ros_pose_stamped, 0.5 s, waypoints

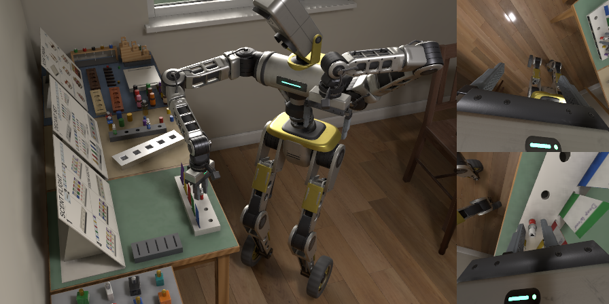R 465 -155 849, 0 0 -100, 100 -5 0, 32. L 338 222 1190, 0 0 -100, 0 -100 0, 110. Base. Camera 1532 627 2015, -68 -43 -60, -53 85 0
right_pose: {position: {x: 0.4645, y: -0.1548, z: 0.8491}, orientation: {x: -0.726, y: -0.688, z: 0.003, w: 0.001}}
right_gripper: {position: 0.0324}
left_pose: {position: {x: 0.3376, y: 0.2215, z: 1.1904}, orientation: {x: -1.000, y: -0.001, z: 0.000, w: 0.000}}
left_gripper: {position: 0.1100}
base: {forward: 0.0000, left: 0.0000, turn_left: 0.000}

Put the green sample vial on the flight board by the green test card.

right_pose: {position: {x: 0.4625, y: -0.1605, z: 0.9013}, orientation: {x: -0.745, y: -0.667, z: 0.002, w: -0.003}}
left_pose: {position: {x: 0.3375, y: 0.2216, z: 1.1904}, orientation: {x: -1.000, y: -0.001, z: 0.000, w: 0.000}}
